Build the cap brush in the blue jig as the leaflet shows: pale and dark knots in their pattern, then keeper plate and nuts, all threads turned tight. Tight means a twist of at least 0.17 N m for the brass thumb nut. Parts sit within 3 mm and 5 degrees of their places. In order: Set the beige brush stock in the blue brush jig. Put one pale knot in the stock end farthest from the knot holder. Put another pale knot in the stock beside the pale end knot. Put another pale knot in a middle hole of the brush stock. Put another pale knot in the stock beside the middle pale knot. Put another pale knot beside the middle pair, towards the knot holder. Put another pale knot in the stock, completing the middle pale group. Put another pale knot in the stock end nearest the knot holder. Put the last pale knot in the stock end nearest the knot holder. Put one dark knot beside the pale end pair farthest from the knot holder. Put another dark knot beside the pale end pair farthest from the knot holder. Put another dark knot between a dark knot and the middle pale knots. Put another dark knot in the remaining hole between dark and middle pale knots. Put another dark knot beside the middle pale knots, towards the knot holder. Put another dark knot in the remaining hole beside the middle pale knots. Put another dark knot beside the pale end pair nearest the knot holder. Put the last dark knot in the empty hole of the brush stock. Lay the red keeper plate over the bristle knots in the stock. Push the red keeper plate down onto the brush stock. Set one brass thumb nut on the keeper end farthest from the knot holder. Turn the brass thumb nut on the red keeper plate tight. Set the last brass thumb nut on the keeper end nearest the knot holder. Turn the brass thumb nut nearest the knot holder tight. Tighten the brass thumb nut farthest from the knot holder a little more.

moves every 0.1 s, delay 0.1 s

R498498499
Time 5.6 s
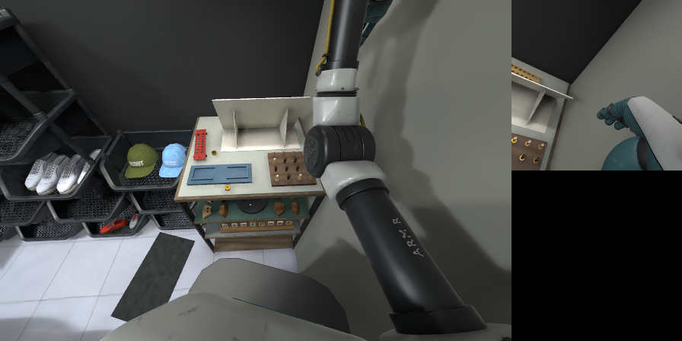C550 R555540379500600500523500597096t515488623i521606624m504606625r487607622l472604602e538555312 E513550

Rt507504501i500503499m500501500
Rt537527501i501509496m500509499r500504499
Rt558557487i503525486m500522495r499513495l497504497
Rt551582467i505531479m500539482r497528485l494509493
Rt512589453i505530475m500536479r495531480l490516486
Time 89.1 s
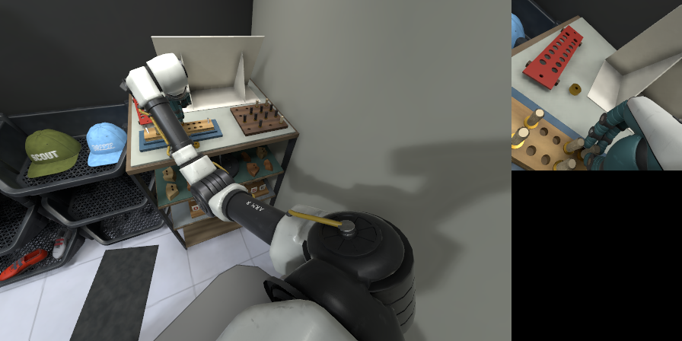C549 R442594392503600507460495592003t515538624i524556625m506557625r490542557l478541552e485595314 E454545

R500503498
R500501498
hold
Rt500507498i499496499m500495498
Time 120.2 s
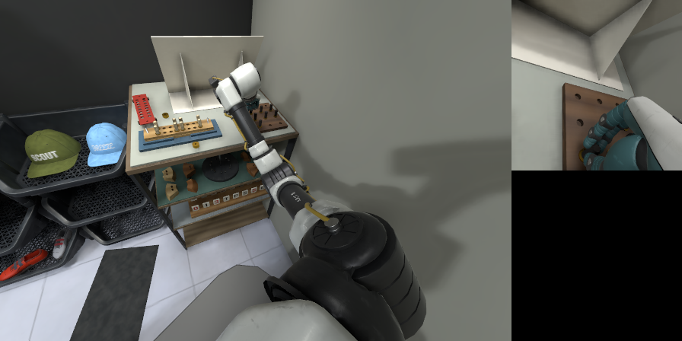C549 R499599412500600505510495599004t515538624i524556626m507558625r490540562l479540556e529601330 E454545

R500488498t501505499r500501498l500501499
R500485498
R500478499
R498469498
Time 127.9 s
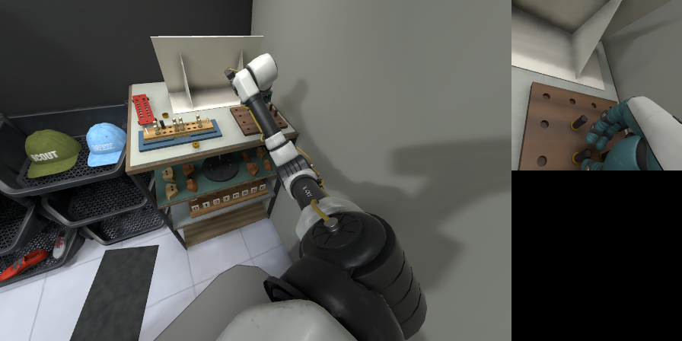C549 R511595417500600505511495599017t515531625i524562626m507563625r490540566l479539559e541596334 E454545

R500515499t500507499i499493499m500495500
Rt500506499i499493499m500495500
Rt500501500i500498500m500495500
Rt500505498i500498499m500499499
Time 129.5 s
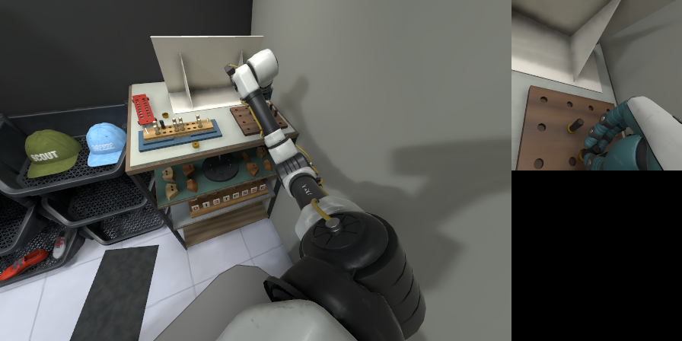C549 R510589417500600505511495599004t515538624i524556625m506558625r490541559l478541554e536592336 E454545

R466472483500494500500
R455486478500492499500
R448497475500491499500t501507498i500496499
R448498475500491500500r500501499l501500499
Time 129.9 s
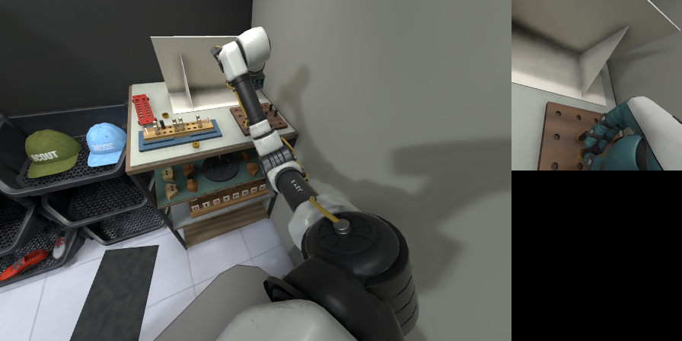C549 R496580410500600505502495600004t515538624i523556625m506558625r490542559l478541553e519592335 E454545

R449498475500491501500
R449498475500490500500
R448498475500490500500
R448499475500491500500
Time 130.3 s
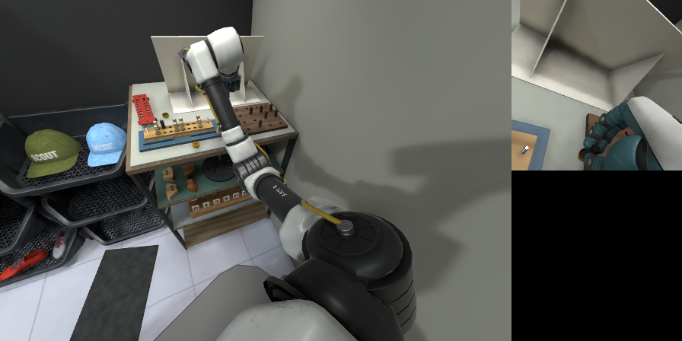C549 R476580401500600505489495599004t515538624i524556625m507558625r490542558l479541552e502593328 E454545

R449499475500491500500
R448498475500490501500
R448498475500490501500
R449498475500491500500
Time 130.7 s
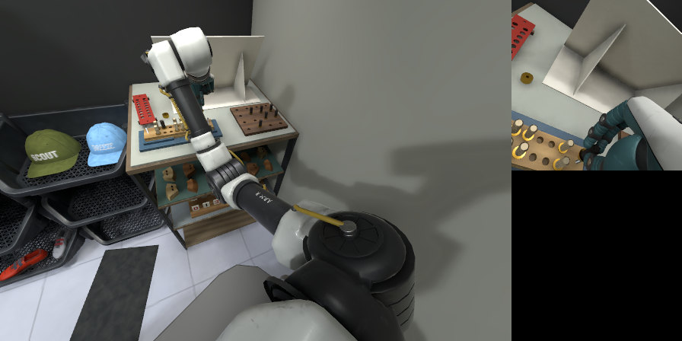C549 R456580392499600505476495597004t515538624i524556625m507558625r490542558l479541552e487591319 E454545

R449498475500491500500
R450501475500491500500
R459511479500492501500
R471522485500494501500
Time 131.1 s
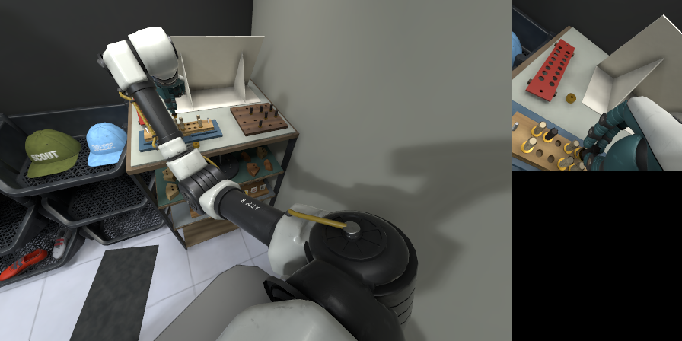C549 R436581382498600505464495593004t515538624i524556625m507558625r490542558l479541552e477589310 E454545

R485527492
R494522497
R499513498
hold
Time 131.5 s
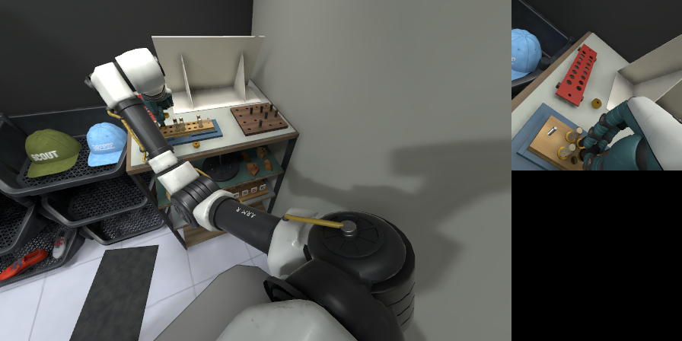C549 R430591380497600504461495592004t515538624i524556625m507558625r490542558l479541552e477594306 E454545

hold
hold
hold
R501499499501500499500
R501501498
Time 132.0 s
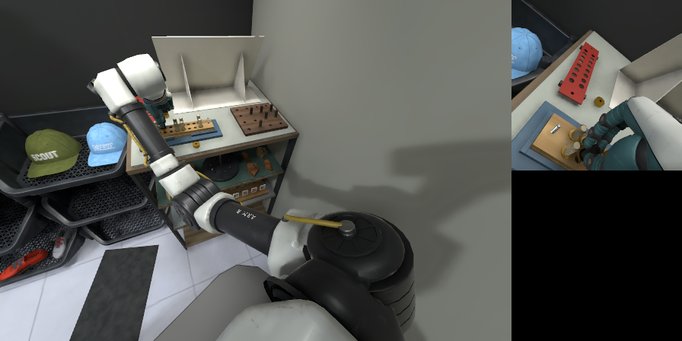C549 R430591380498600505461495592004t515538624i524556625m507558625r490542558l479541552e477594305 E454545

R500504497502500499500
R500504497
R500505498
R500505499
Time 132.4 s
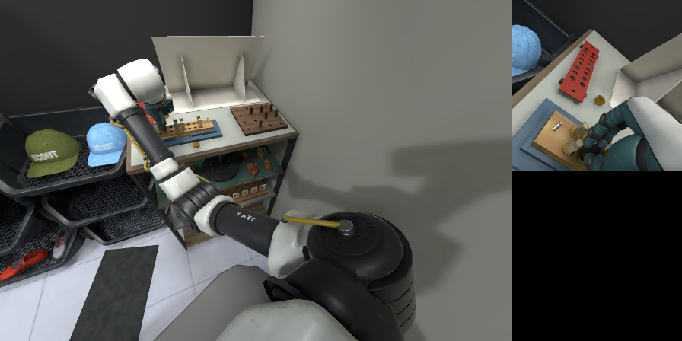C549 R430593379498600506461494592004t515538624i524556625m507558625r490542558l479541552e477596304 E454545

R500505499
R501503499
hold
hold
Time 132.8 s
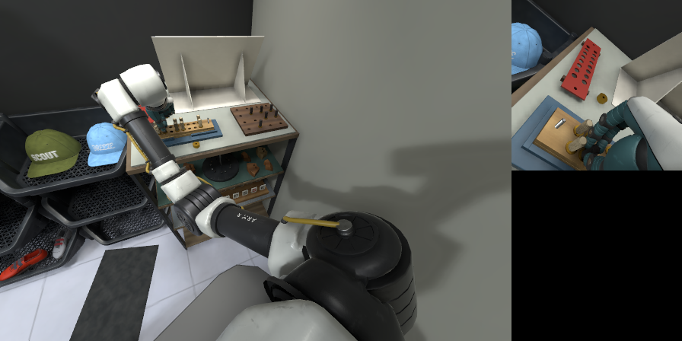C549 R430595379498600506461494592004t515538624i524556625m507558625r490542558l479541552e478597304 E454545

R500499498
hold
Rt502506498m499496498
hold
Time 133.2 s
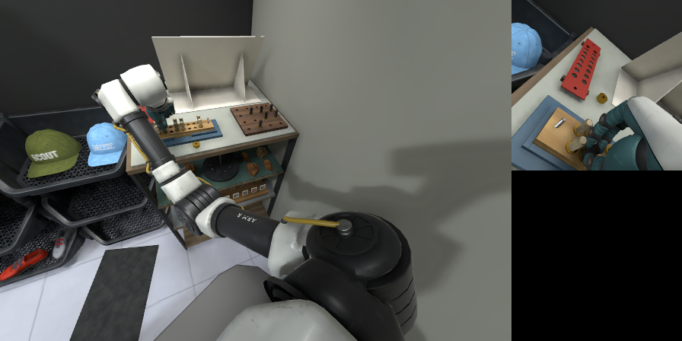C549 R430595379498600506461494592004t515538624i524556625m506558625r490542558l479541552e478597304 E454545

hold
hold
R500500498
hold
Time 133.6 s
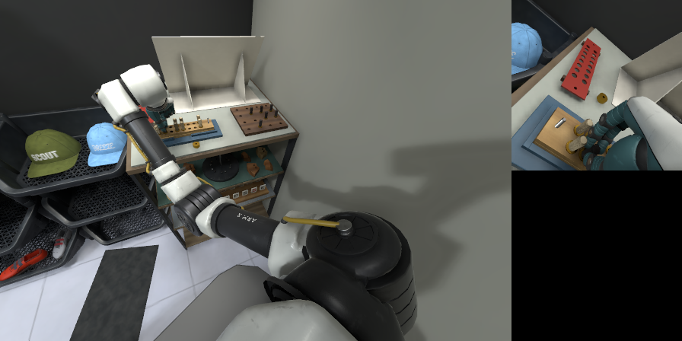C549 R430596379498600506461494592003t516538624i524556625m506557625r490542558l479541552e478597303 E454545

hold
R500499499
Rt501505499m500497499
Rt500502500i499499500m500499500
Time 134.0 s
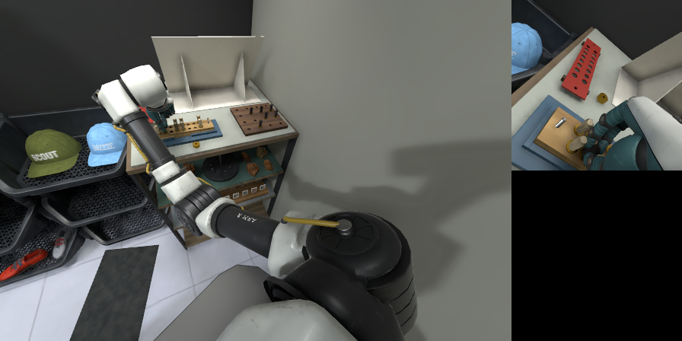C549 R430596379498600506461494592003t516538624i524555625m506557625r490542558l479541552e478597304 E454545

Rt500499500i500501500m500501500
Rt500497500i500503500m500503500
Rt500495500i500505500m500505500
Rt500494500i500507500m500506500r500499502l500499502
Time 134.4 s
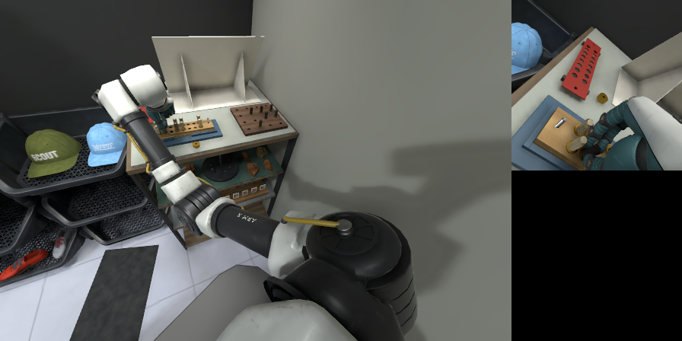C549 R430596379499600506461494592009t515535625i524558625m506560625r490542558l479541552e478597303 E454545

Ri500505500m500503500r500499505l500499503
Ri500502500r500499504
R500497498r500500504
R500487499r500500502l500500502
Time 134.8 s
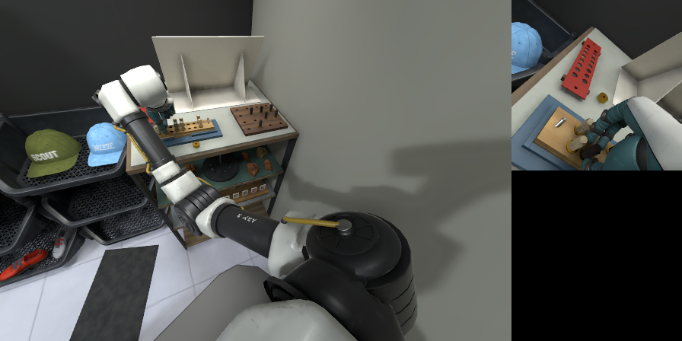C549 R430596379498600506461494592017t515531624i524563626m506563625r490541562l478540555e478597303 E454545

R501474500m501499501r500500502
R513470507500503500500r500500502
R529476516500506500500l501500502
R542486526500508500500
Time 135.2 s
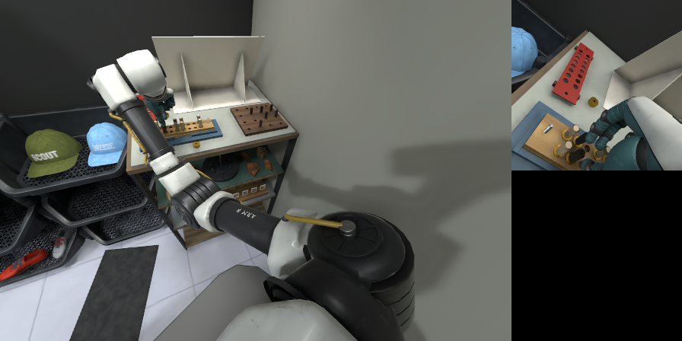C549 R433588381499600506463494593017t515531624i524563626m507563626r490541564l478540557e477593306 E454545

R548494530500509500500r500499501
R549499530500509500500l500500501
R550501530500510500500r500499501
R549500529500510500500
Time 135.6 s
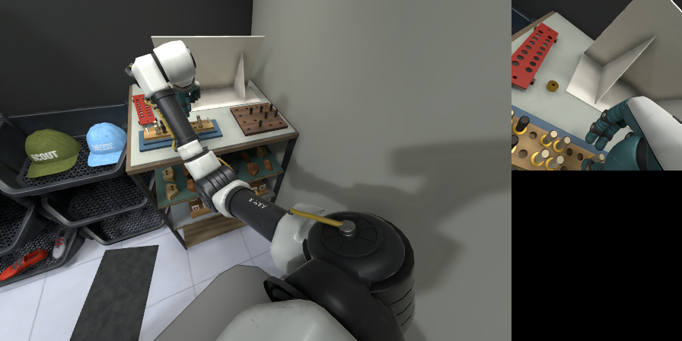C549 R454586395499600506476494597017t515531624i524563626m507562626r490540566l479539559e490594319 E454545

R549500530500510500500
R549499530500509500500
R549500530500509500500
R549500529500509500500
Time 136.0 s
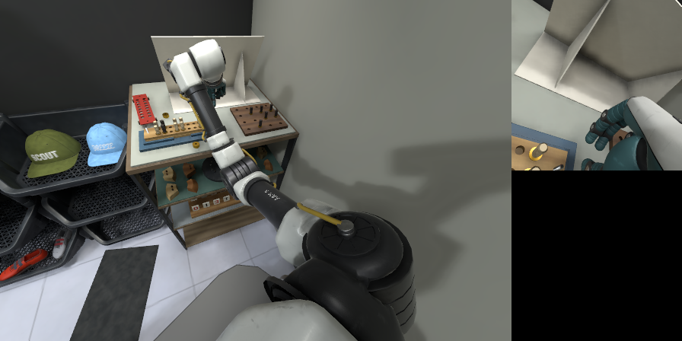C549 R473587407500600506489494599017t515531624i524563626m507562626r490540566l478539559e504594329 E454545

R549500530500510500500
R549500530500510500500
R549500530501510500500
R547502528501509500500
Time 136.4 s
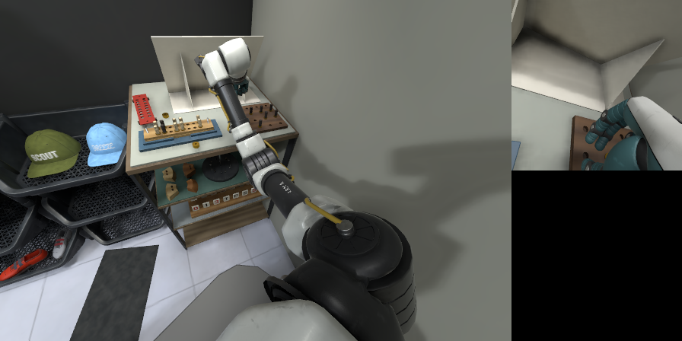C549 R493588420500600505502495600017t515531624i524563626m507562626r490540566l478539559e518590335 E454545

R544506526500508500500
R530512518500506500500
R516518509
R504515501
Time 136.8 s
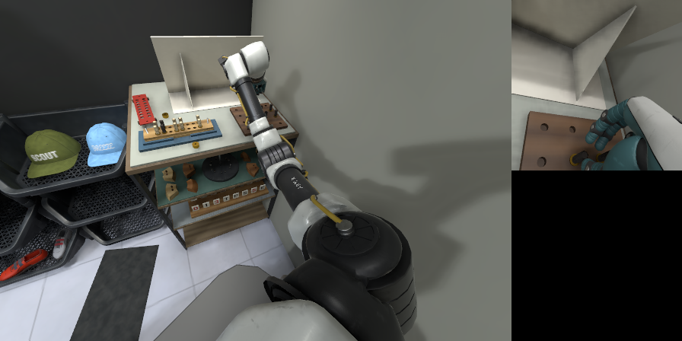C549 R505593428500600505510495599017t515531624i524563626m507562626r490540566l478539559e526589337 E454545

hold
hold
hold
hold
R500498499
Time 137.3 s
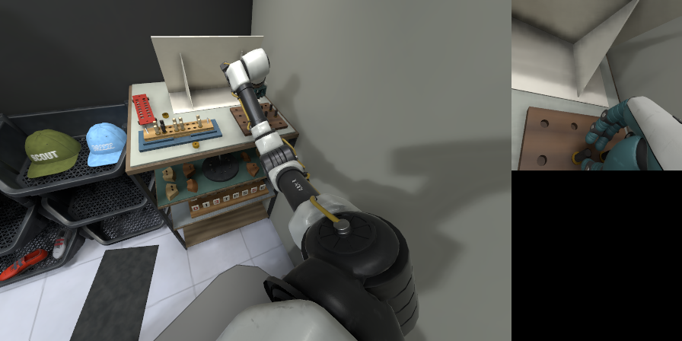C549 R506595428501600505510495599017t515531624i524563626m507562626r490540566l478539559e527590337 E454545

R500499499t500504500i500496500m500496500
R500505499t500505500i500494500m500494500
R499514499t500505500m500494500
R500514499t500505500i500494500m500494500
R500506498t500505500i500494500m500494500
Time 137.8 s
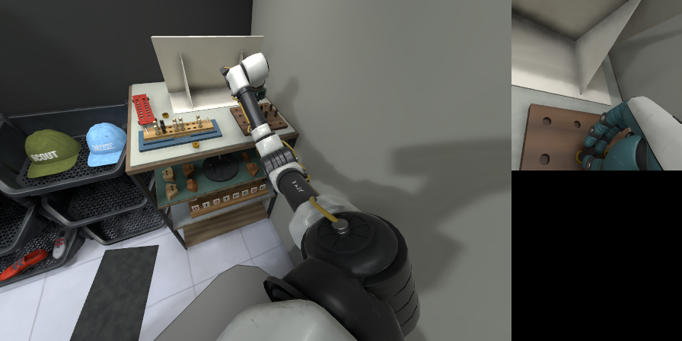C549 R506599428501600505510495599007t515535625i524557626m507557626r490540566l478539559e528591336 E454545

Rt500502499i499498499m500498499
Rt501507497i499498498m499498497r500500498l501500499
Rt501509496m499498497r500500497l501500497
Ri499496499m499496499
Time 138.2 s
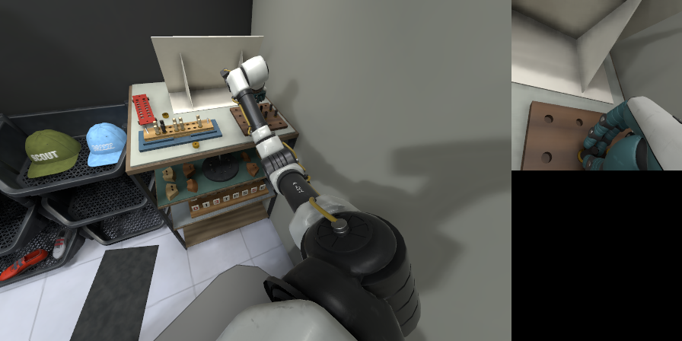C549 R506600428501600505510495599004t515537624i524556625m506555625r490540565l479540558e528592336 E454545

R500497499t500507498r500500497
R500496499m500495499r500500497l500500498
R500494498
R500491498m500497498r500500497l500500498
